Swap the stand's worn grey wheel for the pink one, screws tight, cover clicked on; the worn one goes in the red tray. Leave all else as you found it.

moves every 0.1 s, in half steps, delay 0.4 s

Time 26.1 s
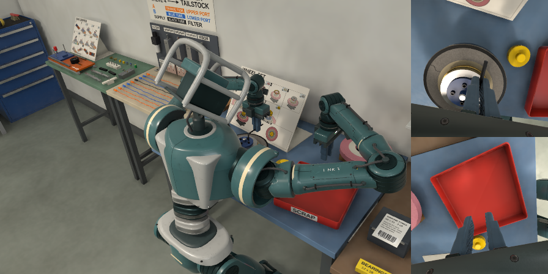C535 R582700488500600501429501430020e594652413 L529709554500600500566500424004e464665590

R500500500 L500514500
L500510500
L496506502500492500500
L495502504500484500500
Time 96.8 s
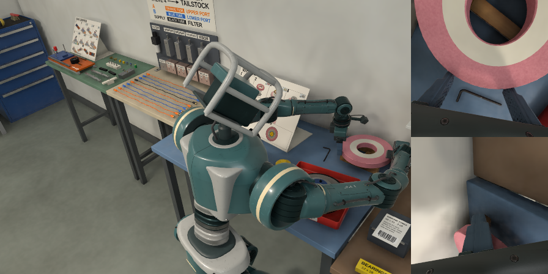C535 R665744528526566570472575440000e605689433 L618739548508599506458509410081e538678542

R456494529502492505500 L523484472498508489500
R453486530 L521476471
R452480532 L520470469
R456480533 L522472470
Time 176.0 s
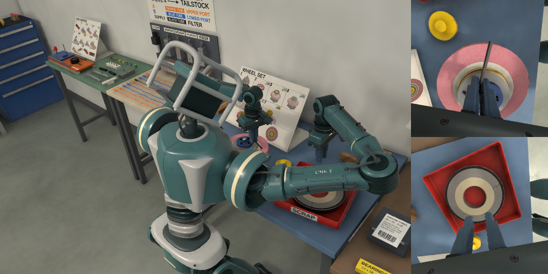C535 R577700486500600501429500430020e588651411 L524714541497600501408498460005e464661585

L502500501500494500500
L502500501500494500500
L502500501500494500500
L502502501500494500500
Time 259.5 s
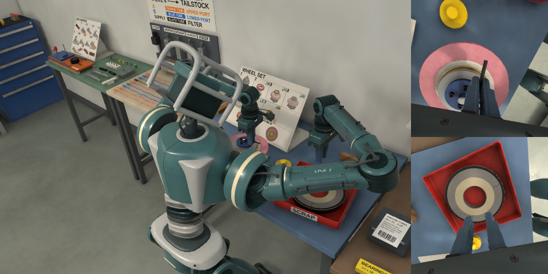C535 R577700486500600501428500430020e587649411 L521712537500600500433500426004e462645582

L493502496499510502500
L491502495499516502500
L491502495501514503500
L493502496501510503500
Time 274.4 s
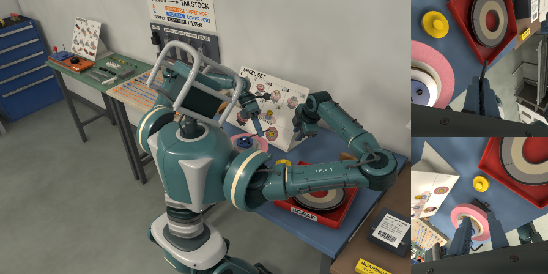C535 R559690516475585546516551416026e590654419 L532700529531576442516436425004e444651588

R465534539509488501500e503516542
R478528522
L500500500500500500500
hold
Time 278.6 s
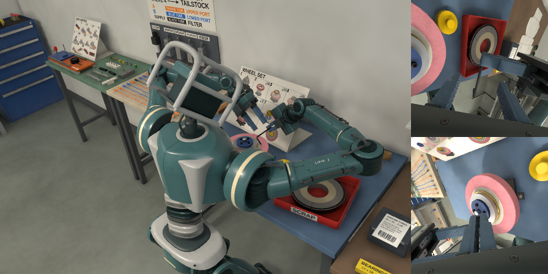C535 R540699538452571552546570446004e592661439 L530691536550569447548427451060e432648588

R560514506478574498500
R561514504477574500500
R561514504478574501500e483460536
R560514501480574502500
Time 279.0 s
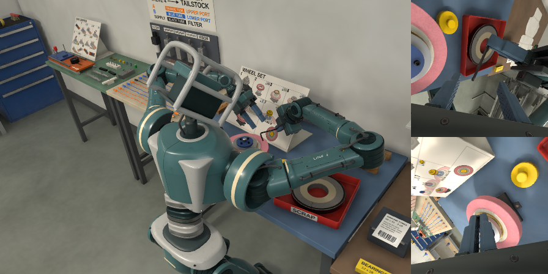C535 R552702540480579557512560421004e591651439 L530691536550569447548428451060e430648588

R557514499479574504500
R554514500481574508500 L510504499509506505500
R554514500484574511500 L528512496526518515500e571458487
R552514499488574516500 L544518494540528522500e608438472
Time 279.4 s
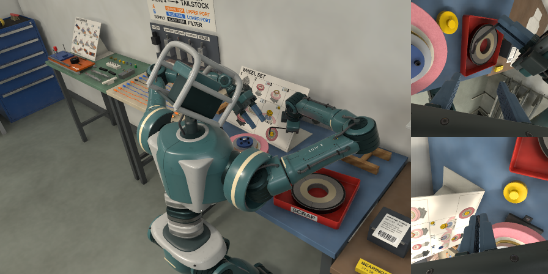C535 R564705541507587548471548417004e588645444 L530691536550569447548428451060e430648588

R549514499491572518500 L552520494550534525500
R548514501493572519500 L553520497553536528500
R547512503495572520500e493510526 L554520500554536530500
R545512503497572521500e493512526 L551534500549532527500
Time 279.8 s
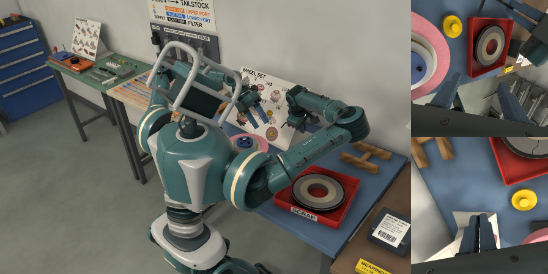C535 R577708540522594524422532447004e584642455 L535693536536582455547443433060e444641585

R545512503497572521500e494518525 L544556501543528521500
R545516503497572521500e496524526 L529574501531520514500
R544522505498572522500e497528524 L514582499515508507500
R536548506499560518500e499538525 L504584500
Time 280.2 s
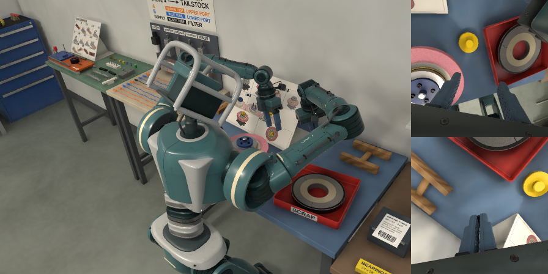C535 R587711541518598510402519490004e584644460 L546697535510598482536480409060e466633574

R525590506498540511500e501554522 L499584502500500500500
R514608504499522506500e502562520 L499580502
R505600503e499550513 L500574500
R502568501 L498554499
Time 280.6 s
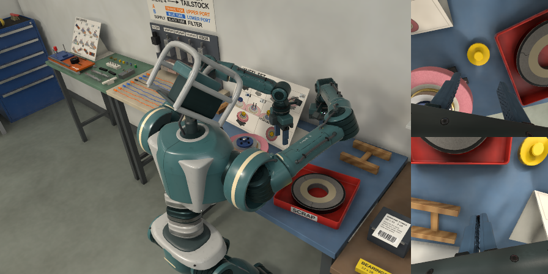C535 R597718541502600501412502547004e582652467 L552716535500600500526500403060e485638563

R500530500 L500524500
hold
hold
hold
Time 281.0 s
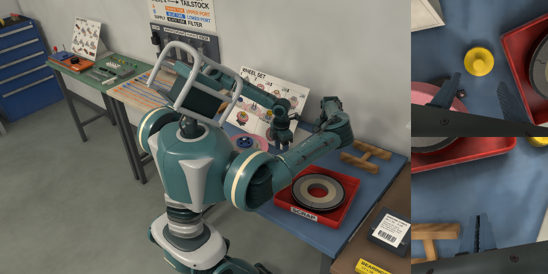C535 R599739542500600500417500556004e582663471 L551731536500600500525500403060e488646564

R500522500 L510528506500500500482
R500544500 L519554511
R502552501 L514560508e519536492
R501544503 L504548505e513524494
R500530500 L500526500
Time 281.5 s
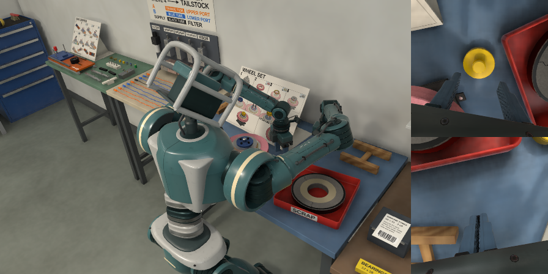C535 R599740542500600500417500555004e582664471 L552732536500600500525500403060e489648564

R500518500
R500508500
L500500500
hold
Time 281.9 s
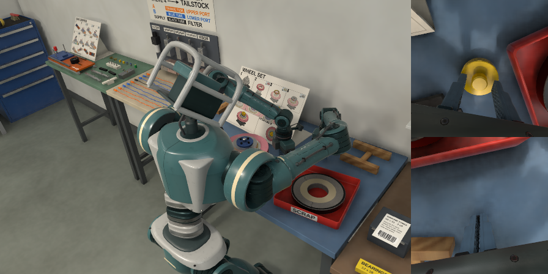C535 R599749542500600500417500555004e582669473 L554743537500600500525500403042e492654563

hold
R500502500500500500515 L500500500500500500460
R500502500500500500514 L500500500500500500460
L500500500500500500463
hold
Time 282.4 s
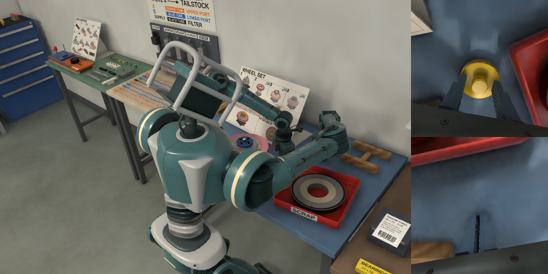C535 R599751542500600500417500555004e581671473 L554744537500600500525500403042e492654563

hold
hold
hold
hold
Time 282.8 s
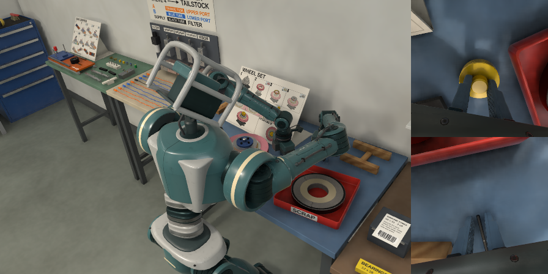C535 R599751542500600500417500555018e581671473 L554744537500600500525500403025e492654563

R501496498 L500494500
R501468498 L500464500
R499434497 L500430500
R494414487500490500500e513446471 L500410500e481450500
R485412470500478500500e518438455 L501406498e481448496
R476422439500460500500e527440428 L501404498e481452496
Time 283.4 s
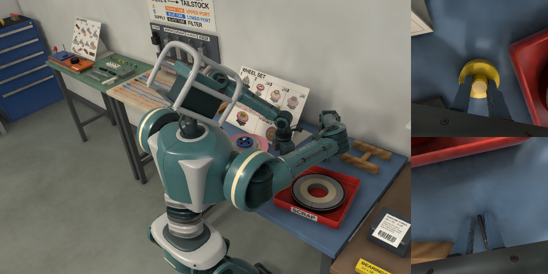C535 R599751542500600500417500555018e582671473 L554743537500600500525500403025e492654563

R467432415500442500500e530448404 L496406500e478454498
R463438403500432500500e524458393 L479412504e466454505
R460440399500428500500e517468394 L459424510e453456516
R459440398498428499500e509476396 L437450520e439462528
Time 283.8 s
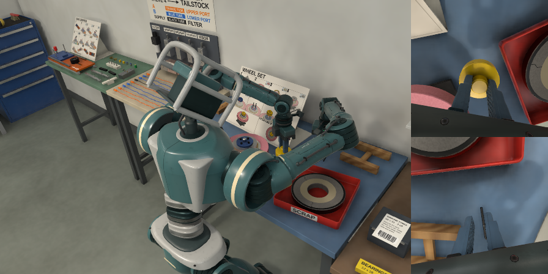C535 R597732537500600500411500545018e584660466 L554723537500600500525500403025e488644563

R459440398497430501500e503482399 L417478525e426472537
R460440399497428501500e495488399 L409494527e420482540
R461442402499430502500e491496403 L409500527e417488537
R465448411499438502500e487502413 L407502526e415492533
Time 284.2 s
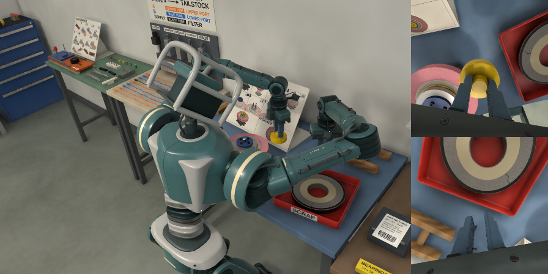C535 R589718515501600501400501495018e590650443 L548705539500600500525500403025e480634565

R470458426498448499500 L413504525e418496528
R482476456498468499500 L439516519e445504521
L468526511e476510513
L488520504e492504505
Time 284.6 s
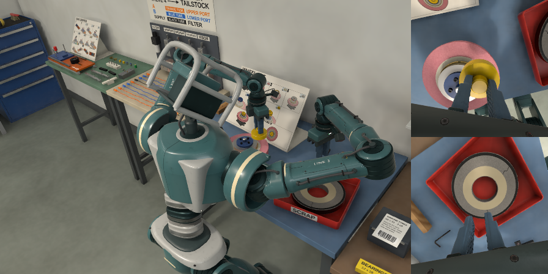C535 R579703491500600501419501441018e588647416 L525703546501600500525500403025e458628575

hold
L500500500
hold
hold
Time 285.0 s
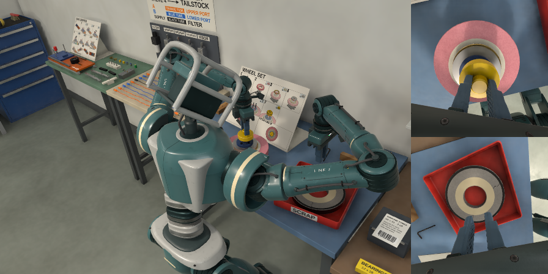C535 R577700486500600501428501430018e587648411 L516707549500600500525500403025e450629578

L500500500
L497504501
L495514504
L497520505
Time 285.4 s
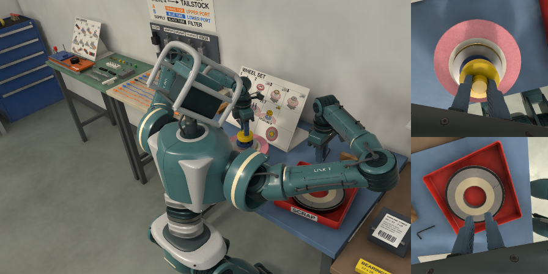C535 R577700486500600501428500430018e587648411 L516707549500600500525500403025e450629578

L499520502
L500518500
L502518501
L502510501
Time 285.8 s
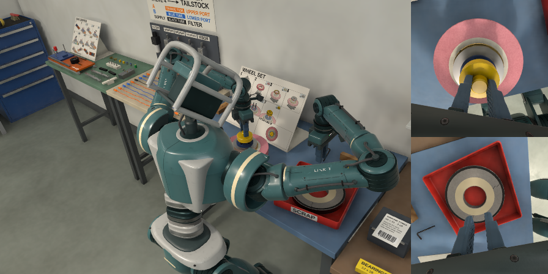C535 R577700486500600501428500430018e587648411 L516710549500600500525500403025e450631579

hold
hold
L502500501
hold
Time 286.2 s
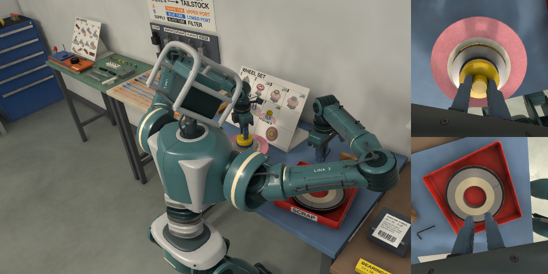C535 R577700486500600501428501430018e587648411 L515712549500600500525500403025e451632579

hold
hold
L500500500
hold
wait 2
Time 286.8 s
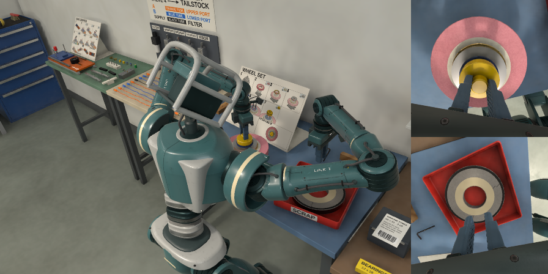C535 R577700486500600501428500430018e587648411 L515712549500600500525500403025e451632579

L500500500500500500536
hold
hold
hold
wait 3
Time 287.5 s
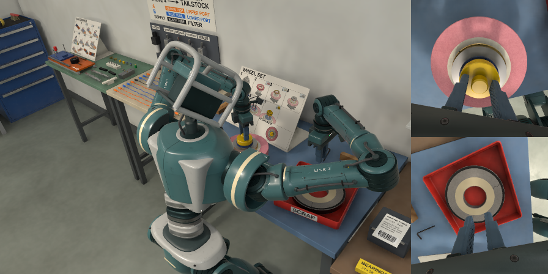C535 R577700486500600501428500430018e587648411 L515712549500600501525501403040e451632579

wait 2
L502482501
L502452501
L494430506
L484424516
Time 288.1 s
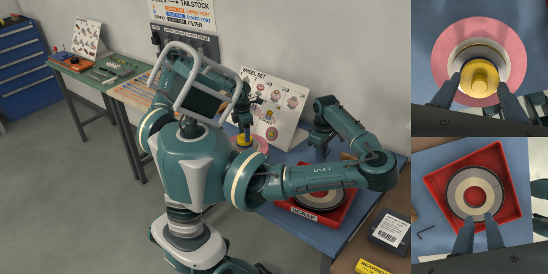C535 R577700486500600501428500430018e587648411 L515712549500600500525500403061e451632579

L466444533e443490501
L446478554498500499500e424506510
L433500565
L428506569
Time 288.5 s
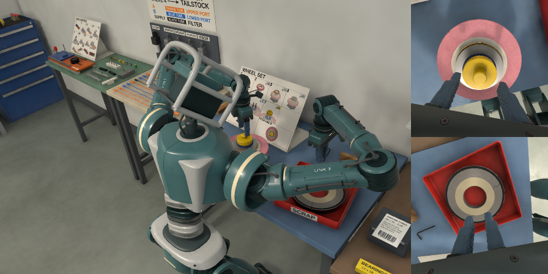C535 R577700486500600501428500430018e587648411 L515701550500600501525501403061e445628578

L430506570
L431508568e417536502
L431508568502502501500e423536496
L431508568e426544495
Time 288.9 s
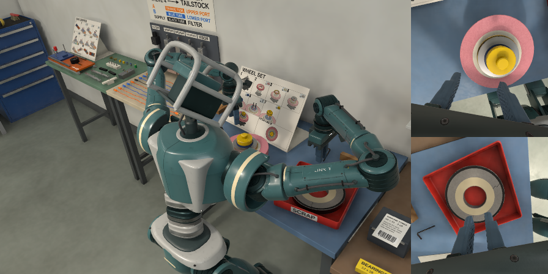C535 R577700486500600501428500430018e587648411 L502696562501600500526500403061e426633581

L430508570
L432508571
L432508571500500500500
L432506571
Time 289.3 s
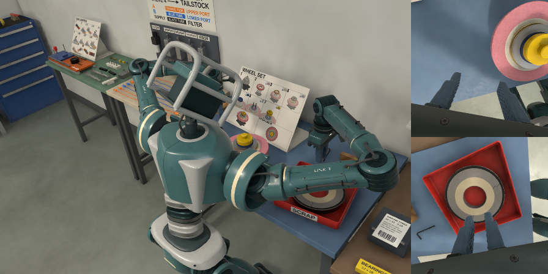C535 R577700486500600501428500430018e587648411 L488697576501600500525500403061e412639581

L434506567502500501500
L439506563
L456504546
L481502519
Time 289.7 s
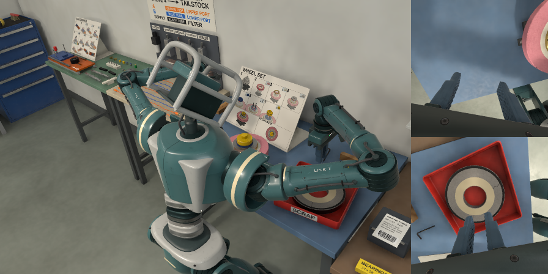C535 R577700486500600501428500430018e587648411 L473699592501600500525499403061e398651579

L498500503
hold
hold
hold
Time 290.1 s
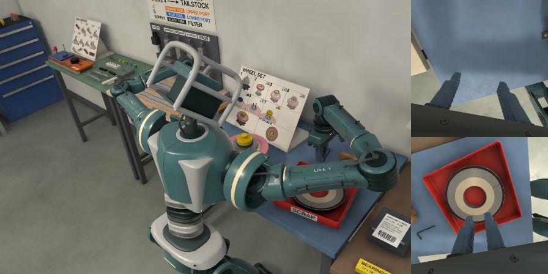C535 R577700486500600501428500430018e587648411 L459700605500600499525499403061e390659576

L500500500
hold
hold
hold
